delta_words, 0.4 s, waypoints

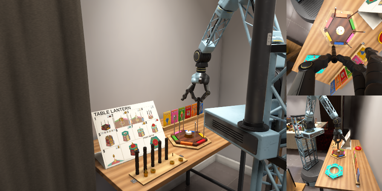R 362 310 1299, -4 100 2, -94 -4 34, 11, tips 0 -18 175, 30 101 174, 0 16 178, -30 95 177. Base. Camera 1377, 0 21 98, 100 2 0

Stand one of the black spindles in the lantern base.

R down 64 tipaway 0 close 11t500512495i500500500m500481491r500500500 B500500500
